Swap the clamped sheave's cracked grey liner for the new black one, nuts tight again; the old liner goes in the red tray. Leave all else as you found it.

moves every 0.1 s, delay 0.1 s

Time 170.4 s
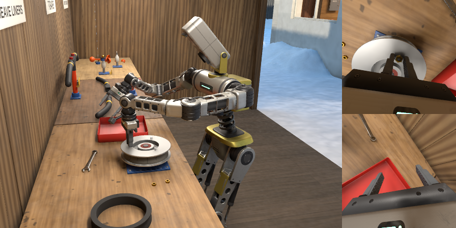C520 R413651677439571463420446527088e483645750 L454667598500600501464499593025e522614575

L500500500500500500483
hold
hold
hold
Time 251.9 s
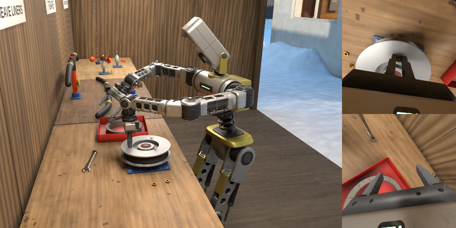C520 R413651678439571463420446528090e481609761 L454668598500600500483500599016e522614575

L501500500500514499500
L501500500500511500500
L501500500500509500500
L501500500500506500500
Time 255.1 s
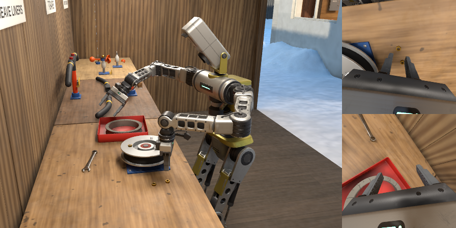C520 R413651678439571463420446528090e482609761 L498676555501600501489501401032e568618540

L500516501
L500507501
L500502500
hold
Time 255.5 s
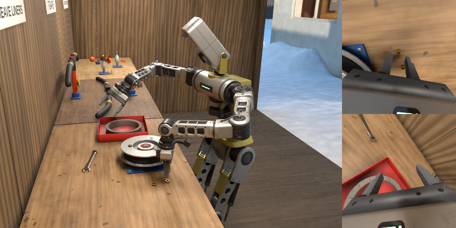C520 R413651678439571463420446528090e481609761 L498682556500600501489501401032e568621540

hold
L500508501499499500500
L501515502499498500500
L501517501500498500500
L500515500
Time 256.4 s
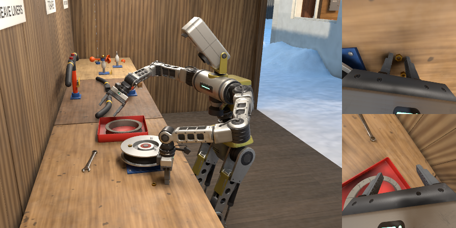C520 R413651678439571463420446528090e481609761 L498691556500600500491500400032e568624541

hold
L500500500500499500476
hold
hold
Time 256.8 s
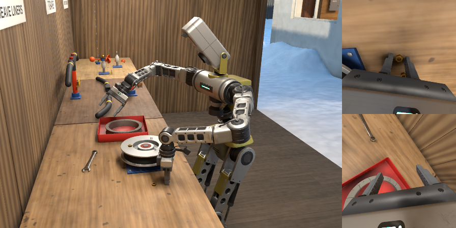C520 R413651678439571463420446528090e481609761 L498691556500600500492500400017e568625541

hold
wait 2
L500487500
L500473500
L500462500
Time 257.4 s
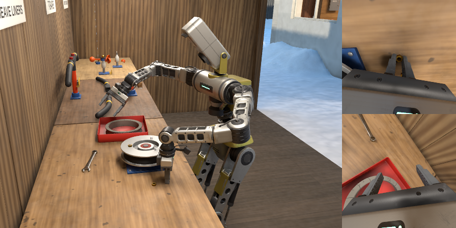C520 R413651678439571463420446528090e481609761 L498689556500600500492500400016e568624541

L500455500
L499451502500498500500
L498453507500494500500
L493464521500483500500
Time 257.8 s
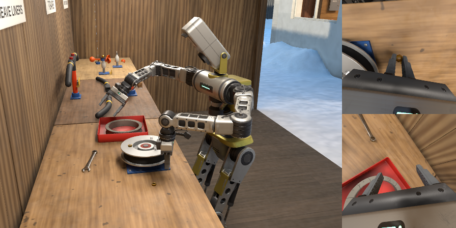C520 R413651678439571463420446528090e481609761 L498671556500600500493500400016e568617540

L489476535500471500500e477488506
L485488544500463499500
L484497547500459500500
L485501547500458500500
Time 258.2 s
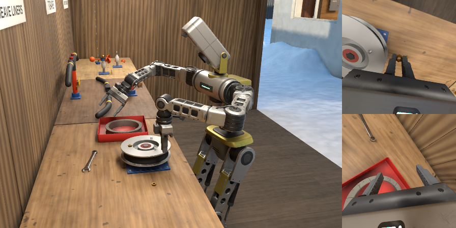C520 R413651678439571463420446528090e481609761 L494659570500600500531500405016e560612542

L485501547500458500500
L484501548500458500500
L484501548500457501500
L484501547501457501500
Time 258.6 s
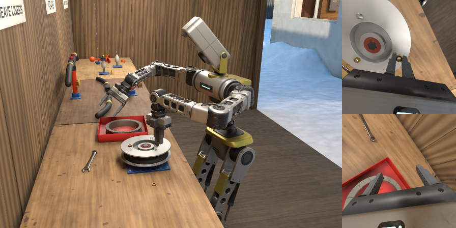C520 R413651678439571463420446528090e481609761 L487659591500600499581499442016e545613550

L484501547501458501500
L485501544500461500500
L487500539500466500500
L491500528500475501500
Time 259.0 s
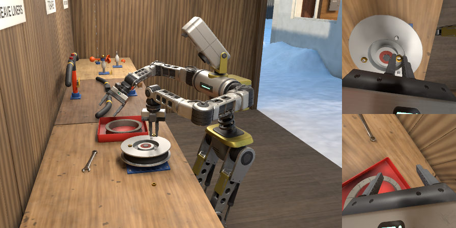C520 R413651678439571463420446528090e481609761 L481660611500600499600500499016e532614561

L494501517500484501500
L497502508501491500500
hold
L500501500
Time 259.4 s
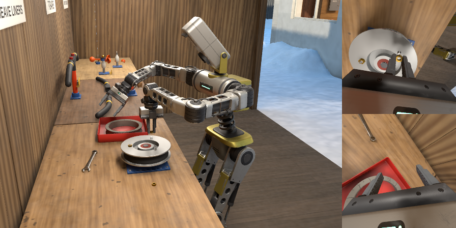C520 R413651678439571463420446528090e481609761 L478660620500600499596500527016e527614568

hold
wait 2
L500501500
L501503499
L501505499
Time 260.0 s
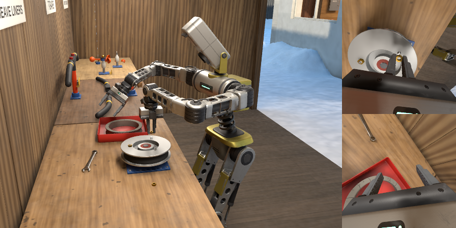C520 R413651678439571463420446528090e481609761 L478660620500600500596500527016e527614567

L500505499
L500505499
L500505499
L500506500
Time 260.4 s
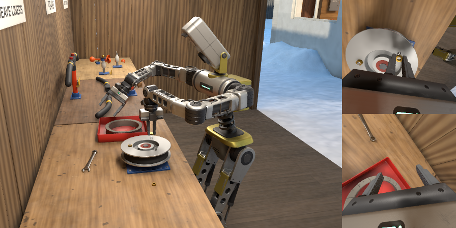C520 R413651678439571463420446528090e481609761 L478663620500600500596500527016e527615567

L500506500
L500505500
L500505500
L500505500
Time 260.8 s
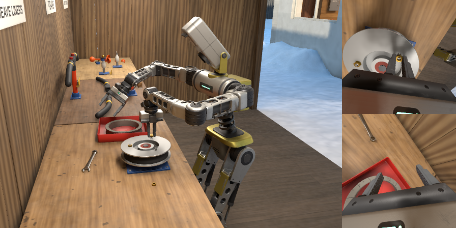C520 R413651678439571463420446528090e481609761 L478665620500600500596500527016e527616567

L500505500
L500504500
hold
hold
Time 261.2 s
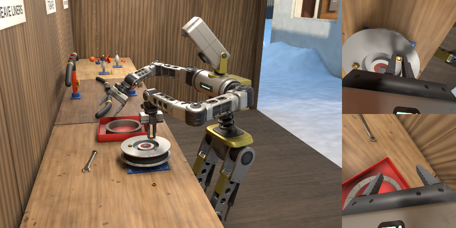C520 R413651678439571463420446528090e481609761 L478667620500600500596500527016e527617567

L500502499499518500500
L500502499500536500500
L501502500500547500500
L501502500499552500500
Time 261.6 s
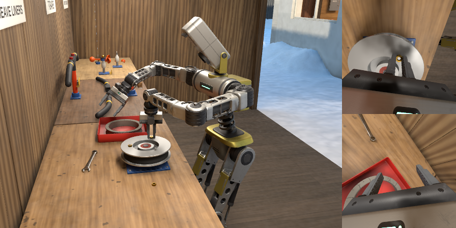C520 R413651678439571463420446528090e481609761 L478667620500600500600500493016e527617567

L501502500499555500500
L501502499500556499500
L501502499500556499500
L502502499499556500500
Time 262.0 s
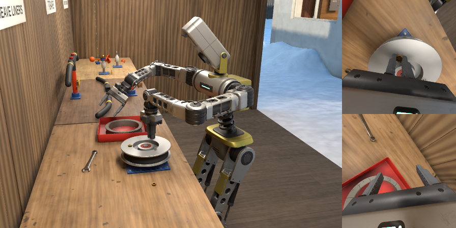C520 R413651678439571463420446528090e481609761 L478667620500600500563500422016e527616567

L502502499499556499500
L502502499499555499500
L502501499500555499500
L502501498499556499500
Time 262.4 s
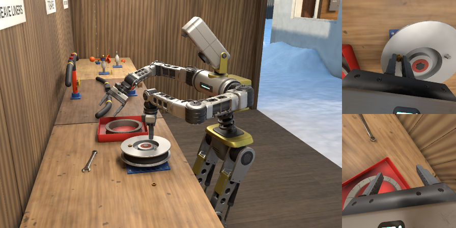C520 R413651678439571463420446528090e481609761 L478667620499600500486500401016e527615567

L502501498499556499500
L502501498499556499500
L502501498499555499500
L502501498499555499500
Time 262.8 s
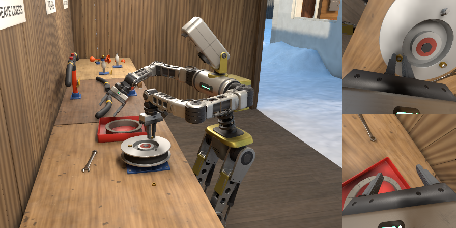C520 R413651678439571463420446528090e481609761 L478667620499600500417500444016e527614567

L501501497499556499500
L501501497499556499500
L501501497499555500500
L501501497499555500500
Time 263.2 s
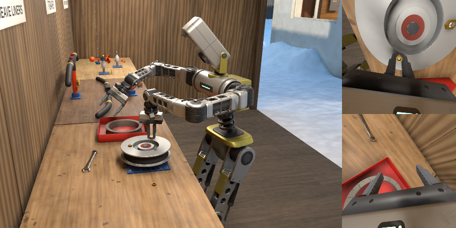C520 R413651678439571463420446528090e481609761 L478667620500600501403500523016e527614567

L501501497499556500500
L500501497499556500500
L500501498499555500500
L500501498499555500500
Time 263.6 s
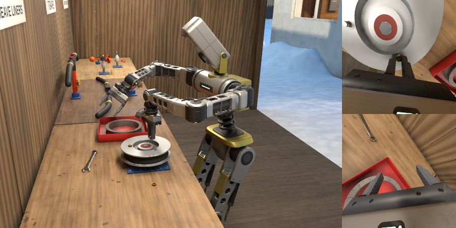C520 R413651678439571463420446528090e481609761 L478667620500600501451500587016e527613567

L500501498499556500500
L500501498499555500500
L500501498499550500500
L500501499499541500510
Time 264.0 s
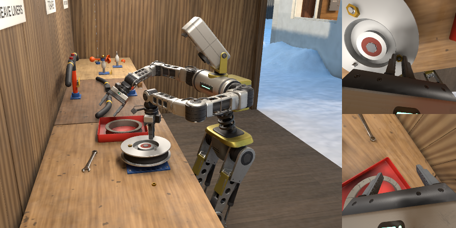C520 R413651678439571463420446528090e481609761 L478667620500600500530500595016e527613567

L500501499499524500509
L500500500500509501500
hold
L499499500500500500500
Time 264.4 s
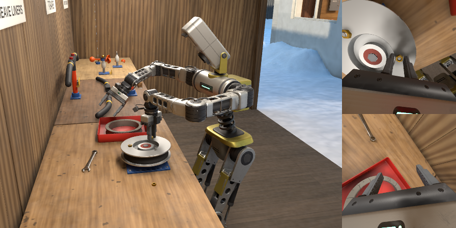C520 R413651678439571463420446528090e481609761 L479667620500600500558500582025e527613567

L499500500
L500500500
hold
hold
L500500500500482500500
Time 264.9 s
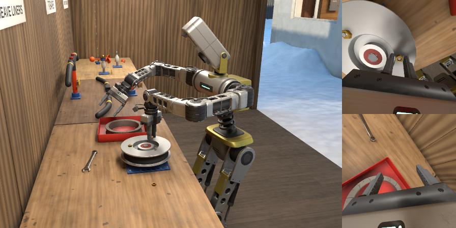C520 R413651678439571463420446528090e481609761 L478667620500600500558500582025e527613567

L500500500500464500500
L500500500500453500500
L500500500500448500500
L500500500500445500500
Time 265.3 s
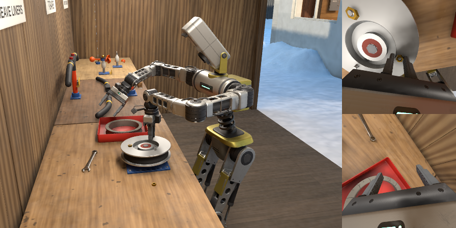C520 R413651678439571463420446528090e481609761 L478667620500600500516500599025e527613567

L500500500500444501500
L500500500500444501500
L500500500500444500500
L500500500500444500500
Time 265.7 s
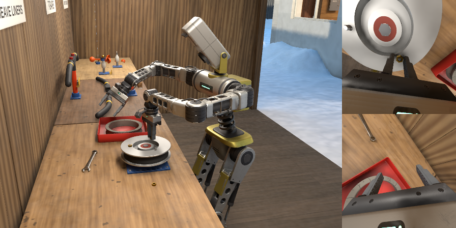C520 R413651678439571463420446528090e481609761 L478667620500600500438500578025e527614567

L500500500500445500500
L500500500500445500500
L500500500500444500500
L500500500500444500500
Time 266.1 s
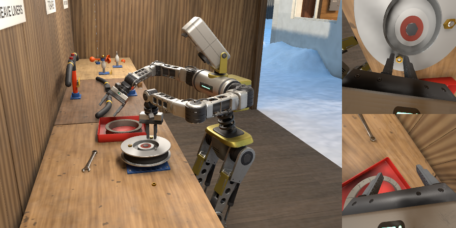C520 R413651678439571463420446528090e481609761 L478667619500600499400500507025e527614567

L500500500500444501500e500499500
L500500500500444501500
L500500500500445500500
L500501500500445500500
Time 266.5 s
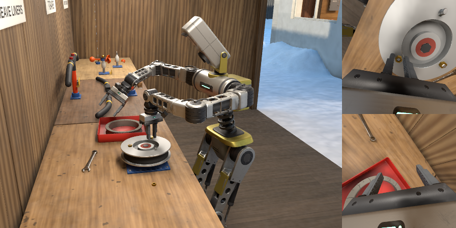C520 R413651678439570463420446528090e481608761 L478667620500600499429499430025e527614567

L500500500500444500500
L500500500500444501500
L500500500500444501500
L500500500500445500500
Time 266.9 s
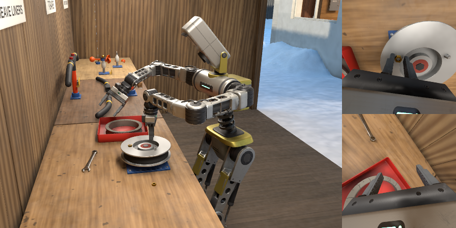C520 R413651678439571463420446528090e481608761 L478667620500600500504500400025e527615567

L500500500500445500500
L500500500500444500500
L500500500500445500500e500500500
L500500500500450500500
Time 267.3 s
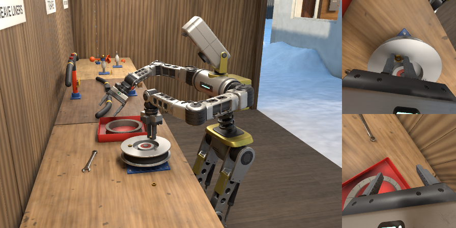C520 R413651678439571463420446528090e481608761 L478667620500600500577500436025e527616567

L500499500500458500500
L500500500500475500500
hold
hold
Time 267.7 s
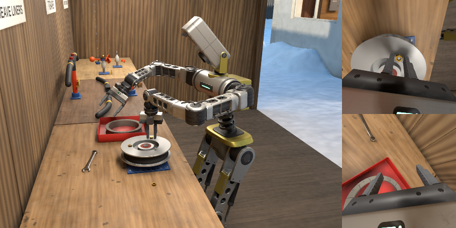C520 R413651678439571463420446528090e481609761 L478667619500600500600500491025e527617567

L500500500500500500483
hold
hold
hold
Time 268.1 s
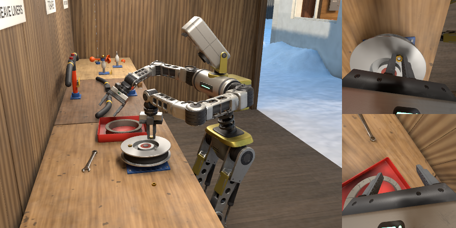C520 R413651678439571463420446528090e481609761 L478667620500600500600500492016e527617567

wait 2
L501500500500518500500
L501500500500536500500
L501500500500545500500
L501500500500549499500
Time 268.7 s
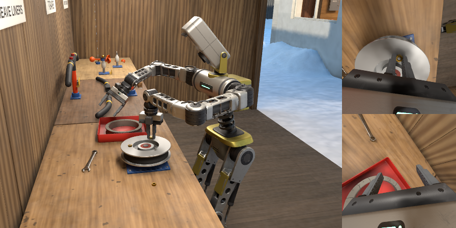C520 R413651678439571463420446528090e481609761 L478667620500600500594500466016e527616567

L502500500500552499500
L502500500500552500500
L502500500500552499500
L502500499499552499500
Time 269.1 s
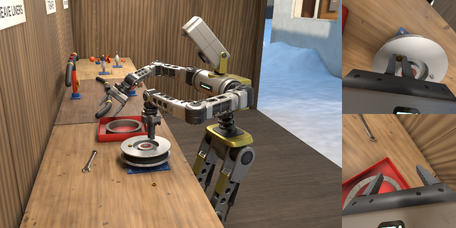C520 R413651678439571463420446528090e481609761 L478667620499600500546500411016e527615567

L502500499499552500500
L502500499500551499500
L503500498499551499500
L502500498499552499500
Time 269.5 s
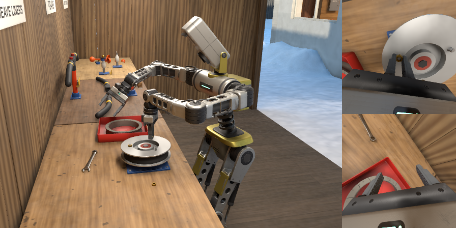C520 R413651678439571463420446528090e481609761 L478667620499600500472500404016e527615567

L502500498499552499500
L502500497499551499500
L502500497499551499500
L502500497499552500500
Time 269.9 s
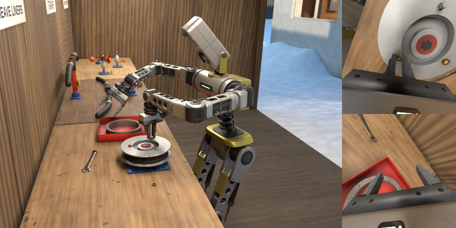C520 R413651678439571463420446528090e481609761 L478667620500600500413500451016e527614567

L501500497499552500500
L501500497499551500500
L501500497499551500500
L500500497499552500500
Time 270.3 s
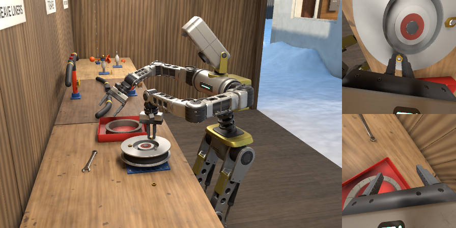C520 R413651678439571463420446528090e481609761 L478667620500600501403500525016e527614567

L500500497499552500500
L500500497499551500500
L500500497499551500500
L499500497499551500500
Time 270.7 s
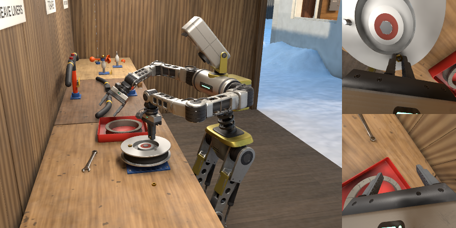C520 R413651678439571463420446528090e481609761 L479668620500600501448500586016e527613567

L499500498499552500500
L499500498499551501500
L499500498499548501500
L499500499499541500510
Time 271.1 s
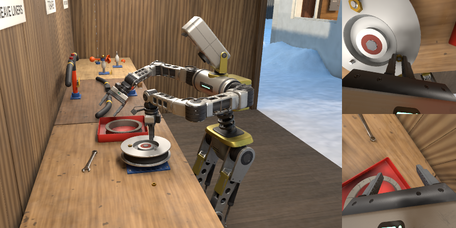C520 R413651678439571463420446528090e481609761 L479668620500600500522500597016e527613567

L499500499500524500509
L500500500500508500500
hold
hold
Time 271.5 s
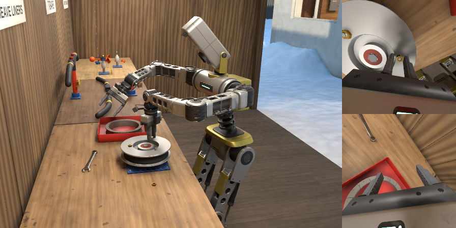C520 R413651678439571463420446528090e481609761 L478668619500600500558500582025e527612567

hold
hold
hold
L500500500500483500500
L500500500500465500500
